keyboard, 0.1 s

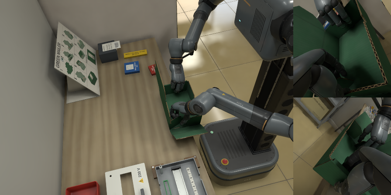R 48 933 847, -23 97 3, 14 6 -99, 10, tips 17 33 123, 25 59 125, 6 60 124, -13 40 65. L 43 940 645, -24 96 -16, 56 0 -83, 26, tips 17 -25 123, 25 -67 125, 6 -67 124, -13 -41 69. Base. Camera 1776, -9 76 64, 99 12 0

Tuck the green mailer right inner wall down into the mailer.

R> d1 i1 x5 thumb 0 -3 0 index 0 -1 0 middle 0 -1 0 L> x1
